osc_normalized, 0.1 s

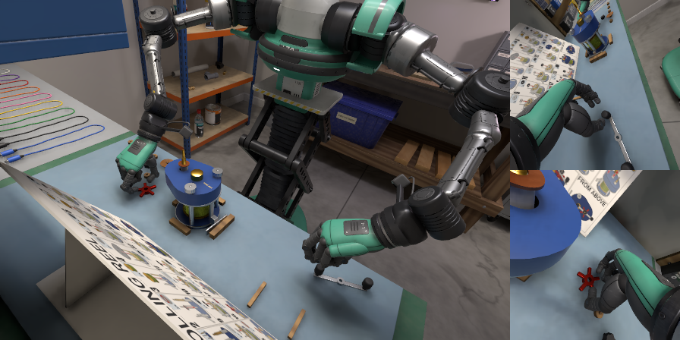R 558 -141 27, 0 -1 -100, 100 8 0, 19, tips 17 23 106, 17 70 108, 6 44 74, -10 40 66, -21 39 59. L 487 350 83, 0 -3 -100, -35 94 -3, 31, tips 15 -24 124, 24 -70 126, 6 -70 125, -10 -40 66, -22 -39 59. Base. Camera 857 358 525, -70 -38 -60, -56 82 12

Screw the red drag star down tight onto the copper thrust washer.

[0.000, 0.000, -0.014, 0.000, 0.000, 0.000, 0.60, 0.000, 0.000, 0.000, 0.000, 0.000, 0.000, 0.000, 0.000, 0.000, 0.000, 0.000, 0.000, 0.000, 0.000, 0.000, 0.000, 0.000, 0.000, 0.000, 0.000, 0.000, 0.35, 0.000, 0.000, 0.000, 0.000, 0.000, 0.000, 0.000, 0.000, 0.000, 0.000, 0.000, 0.000, 0.000, 0.000, 0.000, 0.000, 0.000, 0.000]
